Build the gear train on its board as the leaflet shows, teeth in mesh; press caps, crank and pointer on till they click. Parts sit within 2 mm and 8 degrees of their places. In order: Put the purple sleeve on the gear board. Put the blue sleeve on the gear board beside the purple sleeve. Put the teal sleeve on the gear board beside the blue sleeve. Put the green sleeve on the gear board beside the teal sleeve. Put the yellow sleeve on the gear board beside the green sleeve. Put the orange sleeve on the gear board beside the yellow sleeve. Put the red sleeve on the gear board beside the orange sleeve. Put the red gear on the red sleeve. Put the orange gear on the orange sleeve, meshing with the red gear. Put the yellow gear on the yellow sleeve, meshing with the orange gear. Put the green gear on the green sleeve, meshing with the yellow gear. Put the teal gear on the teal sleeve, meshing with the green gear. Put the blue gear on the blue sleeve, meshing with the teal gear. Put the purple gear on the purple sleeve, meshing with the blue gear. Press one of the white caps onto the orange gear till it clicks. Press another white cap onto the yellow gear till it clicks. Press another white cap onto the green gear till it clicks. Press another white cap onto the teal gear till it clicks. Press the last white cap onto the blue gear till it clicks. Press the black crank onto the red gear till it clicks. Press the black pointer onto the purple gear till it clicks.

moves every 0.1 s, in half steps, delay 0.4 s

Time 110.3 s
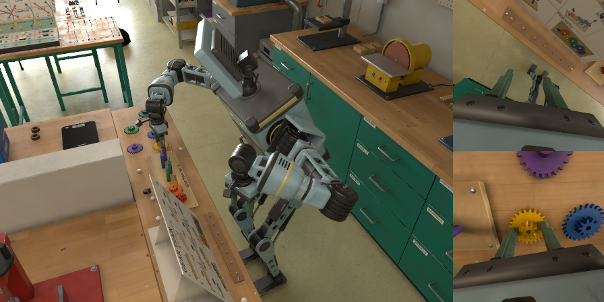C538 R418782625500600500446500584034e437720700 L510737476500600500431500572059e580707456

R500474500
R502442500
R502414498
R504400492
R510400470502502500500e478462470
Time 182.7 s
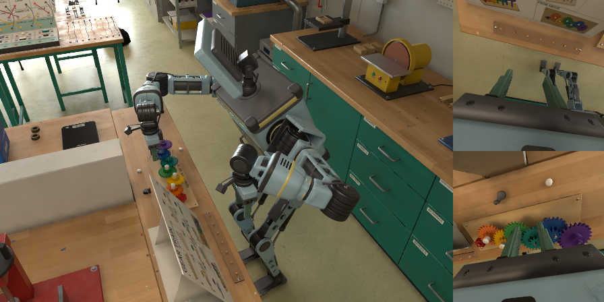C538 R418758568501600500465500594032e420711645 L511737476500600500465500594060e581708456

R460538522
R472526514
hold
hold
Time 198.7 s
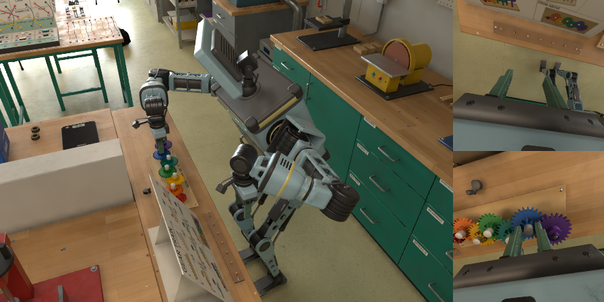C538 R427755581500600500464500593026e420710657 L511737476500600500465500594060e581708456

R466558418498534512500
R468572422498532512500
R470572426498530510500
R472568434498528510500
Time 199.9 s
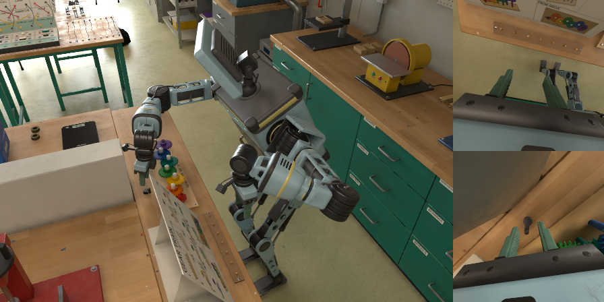C538 R412770545485599503515499599037e425715621 L511737476500600499465500594060e581708456

R500528500
R500544500
R500552500500502500500
R500548500
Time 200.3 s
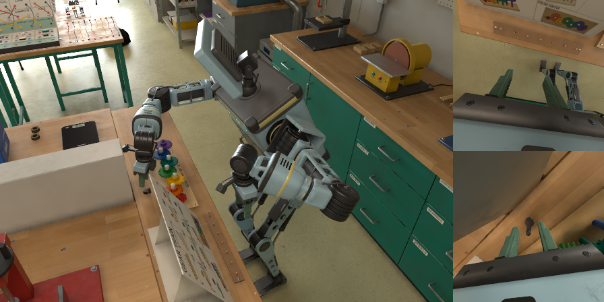C538 R412770545485599502516500599037e425716621 L511737476500600500465500594060e581708456

R502536502
R500520500
hold
hold
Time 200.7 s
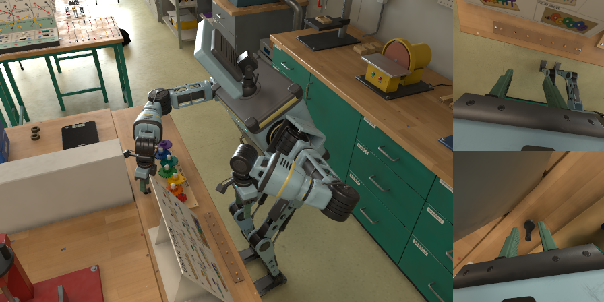C538 R412780545485599503516500599037e425721621 L511737476500600500465500594060e581708456

R500500500500500500474
hold
hold
hold
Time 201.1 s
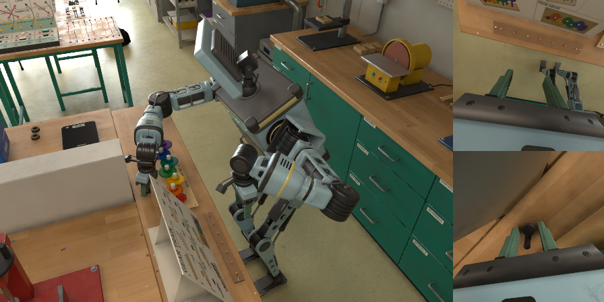C538 R412784545485599502516500599037e425722621 L511737476500600500465500594060e581708456

hold
hold
R504476500500502500500
R510452496500506500500
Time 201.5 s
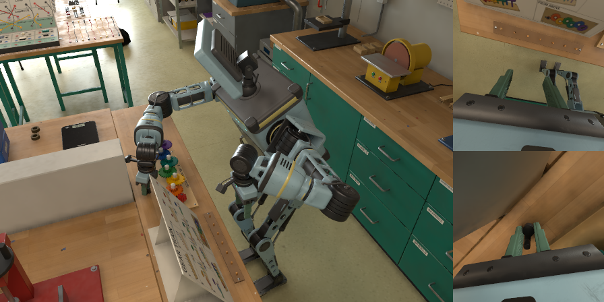C538 R412784545485599502516500599021e425722621 L511737476500600500465500594060e581708456

R528434488500514500500
R548430480502524500500
R564438474502532500500
R578450468500540500500
R584466466500544500500
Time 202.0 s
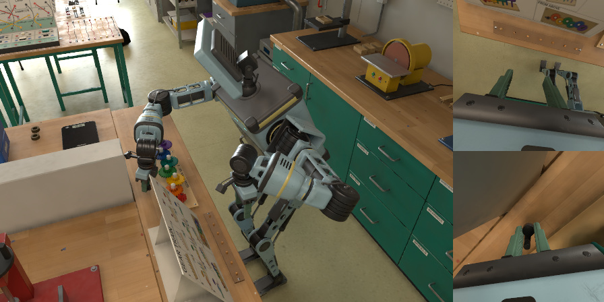C538 R414777545485599503520500598021e425720621 L511737476500600500465500594060e581708456

R588474464502546498500
R588486462502546498500
R588496462500544500500e538478444
R572516470500536500500e532482456
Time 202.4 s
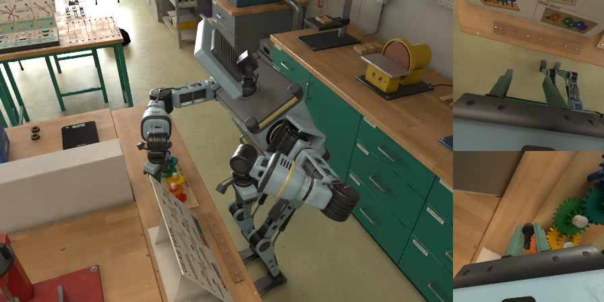C538 R431764538486599507548500588021e430713610 L511737476500600499465500594060e581708456

R552530480500528500500e522500472
R530534488500516498500
R510526494
R500516498
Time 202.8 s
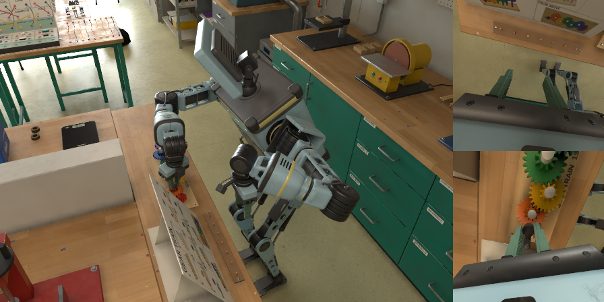C538 R449763530489599512573499569021e437709599 L511737476500600499465500594060e581708456

R500506500
hold
R500500500500502500500
hold
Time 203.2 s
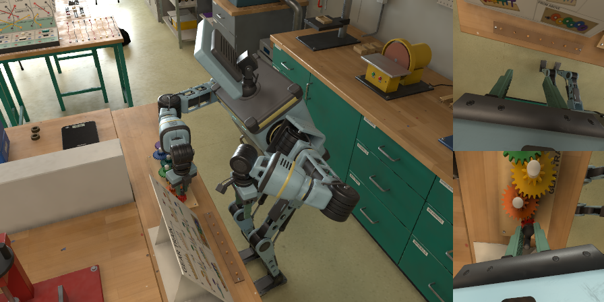C538 R453769529491599513577499563021e439712596 L511737476500600500465500594060e581708456

hold
hold
R498500500
hold
R498504500
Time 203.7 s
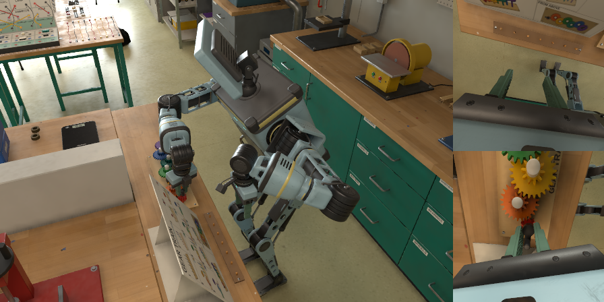C538 R453769529491599513578499563021e439712596 L511737476500600500465500594060e581708456

R498506500
R500508500
R500508500
R500510500
R500500500
hold
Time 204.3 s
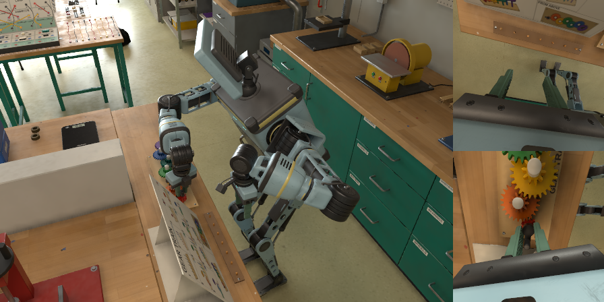C538 R452770529491599513578499563021e439713596 L511737476500600500465500594060e581708456

hold
hold
hold
hold
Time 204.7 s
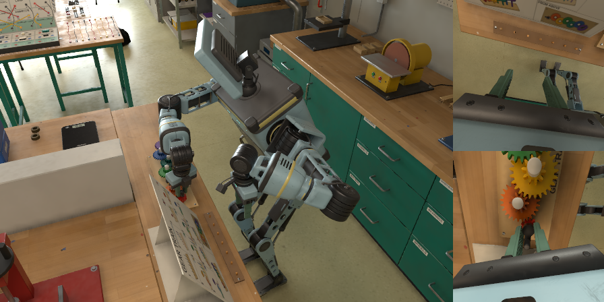C538 R452770529491599513578499563021e439713596 L511737476500600500465500594060e581708456

hold
R498502500
R498502498
R500500496
R502500498
R504500500
R504500502
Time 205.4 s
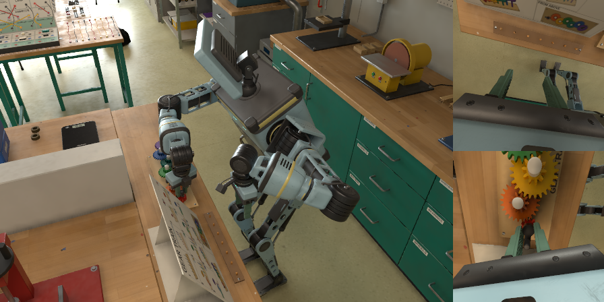C538 R452770528491599513578499563021e439713596 L511737476500600500465500594060e581708456

R502500504
R500500504
R496500504500500500500
R494500500
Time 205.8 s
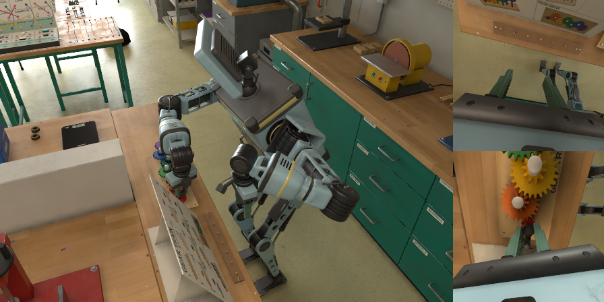C538 R453770528491599513578499563021e439713596 L511737476500600500465500594060e581708456

R496500498
R498502498
R502504498
R502504500
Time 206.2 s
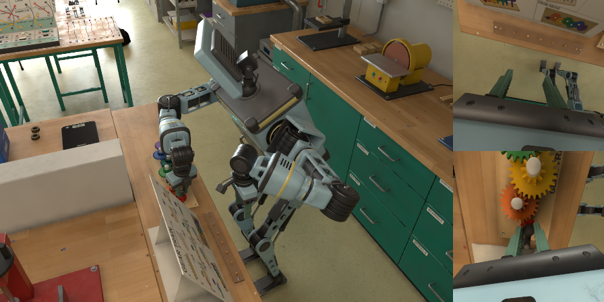C538 R452770529491599513578499563021e439713597 L511737476500600500465500594060e581708456

R502506500
hold
hold
hold
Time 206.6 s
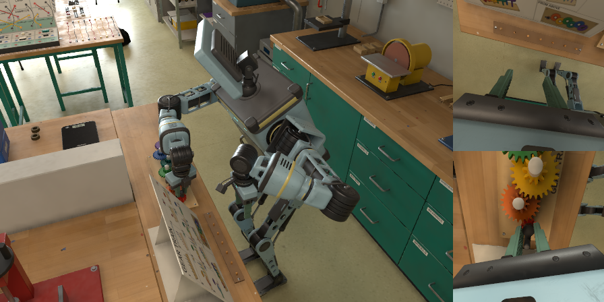C538 R452771528491599513578499563021e439713596 L511737476500600500465500594060e581708456

R500504500
R500508500
R500512500
R500514500
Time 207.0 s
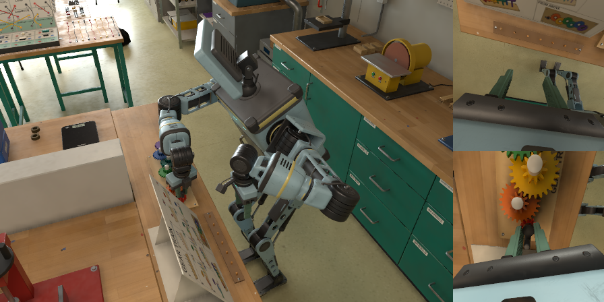C538 R452771528491599513578499563021e439714596 L511737476500600500465500594060e581708456

R500518500
R500522500
R500526500
hold
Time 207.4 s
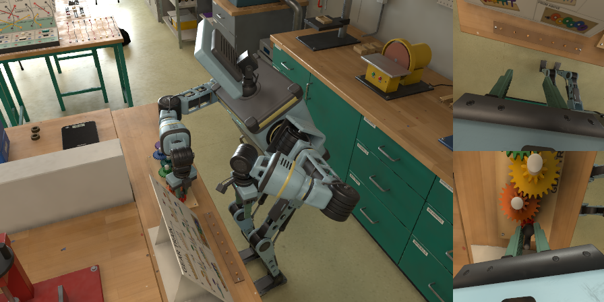C538 R452772528490599513578499563021e439714596 L511737476500600499465500594060e581708456

hold
R500520500
R500516500
R500512500
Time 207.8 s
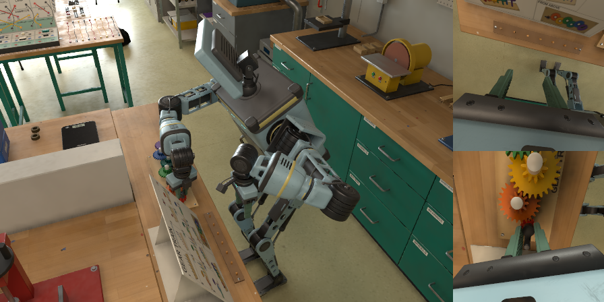C538 R452772528490599513578500563022e439714596 L511737476500600499465500594060e581708456

R500508500
R500504500
R500500500
R500498500
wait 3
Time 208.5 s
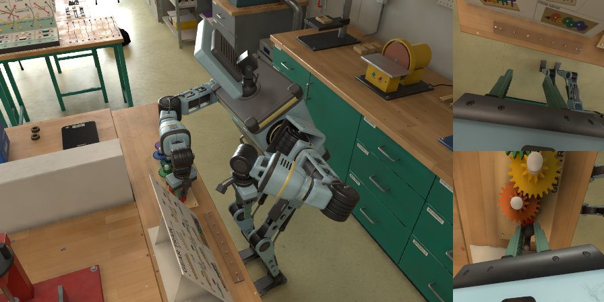C538 R452772528491599513578499563021e439714596 L511737476500600500465500594060e581708456

R500500500500500500510
hold
hold
hold
R500490502
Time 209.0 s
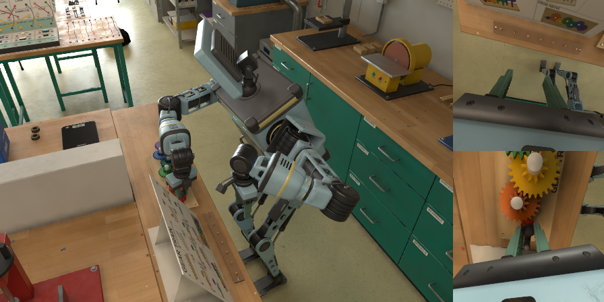C538 R452772528491599513578499563029e439714596 L511737476500600500465500594060e581708456

R500458504
R498428512500500500505
R492414534e480448536
R486420562498500500500e468432558
R480436586e458444580
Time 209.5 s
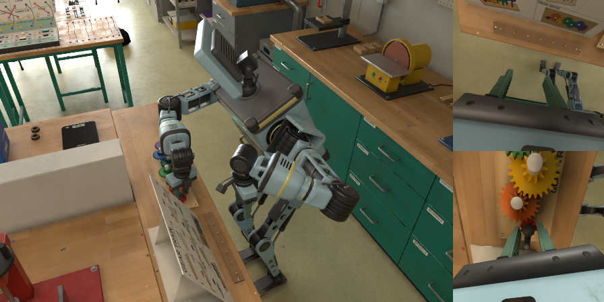C538 R452770529491599513578499563031e439712597 L511737476500600500465500594060e581708456

R476458600498498498500e452470596
R474476606
R474488610500500496500
R474496610500500496500
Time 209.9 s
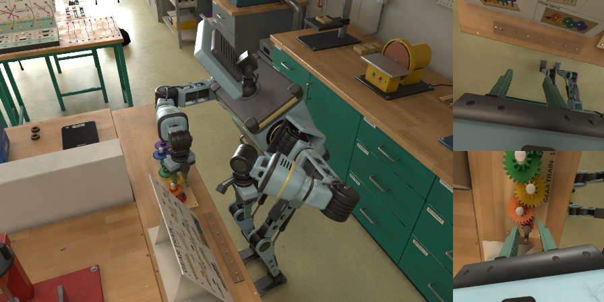C538 R450753538490599512578500563036e433700608 L511737476500600500465500594060e581708456

R474502610498500498500
R472506614
R472506614500500498500e490510622
R474504612500498496500e500508622
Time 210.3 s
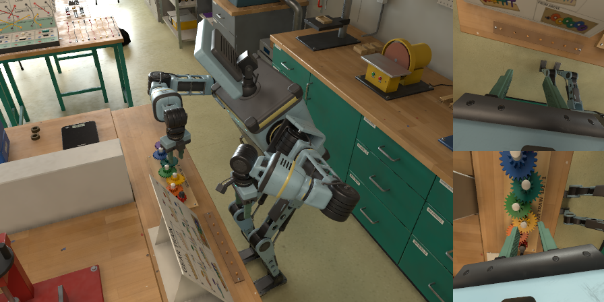C538 R445748560492599510577500563036e424699631 L511737476500600500465500594060e581708456

R476504610
R474504610498500498500
R474504610498500498500
R474504610498500498500
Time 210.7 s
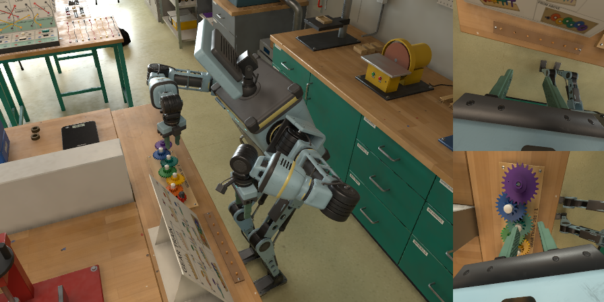C538 R439749584493599508577500564036e421701657 L511737476500600500465500594060e581708456

R474504608e550516616
R474504608500500498500e562514612
R474502608498498498500
R474502608
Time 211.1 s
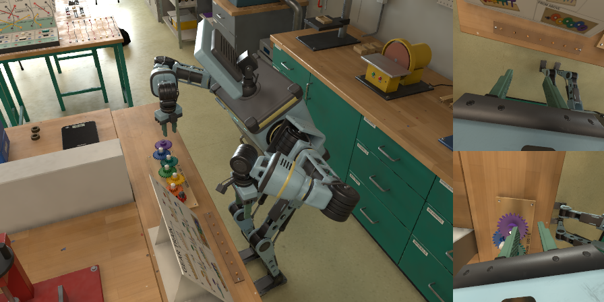C538 R433749608495600506577500564036e428706684 L511737476500600500465500594060e581708456

R474504608500500498500
R474504610498500498500
R474502608498500498500
R474502608498500498500
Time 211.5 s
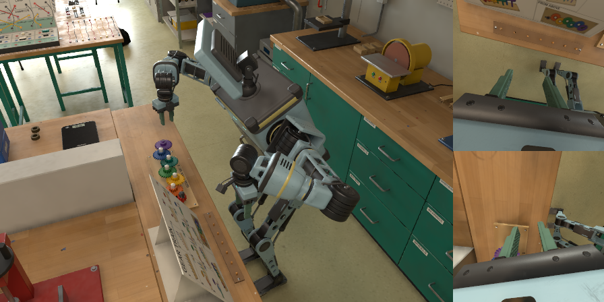C538 R427750631496600504576500565036e443710707 L511737476500600500465500594060e581708456

R474504608
R474506606
R472510608498500498500
R472516606
